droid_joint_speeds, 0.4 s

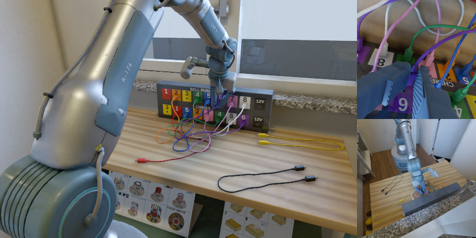R joints -11 37 86 20 36 -22, 714 181 118, 33 26 -91, -35 93 14, 10. Torso joints 67. Base. Camera -60 -317 460, 68 61 -40, 66 -75 -3

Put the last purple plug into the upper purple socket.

[0.00, 0.02, -0.04, -0.01, 0.01, 0.01, 1.00, 0.000, 0.000, 0.000, 0.000]
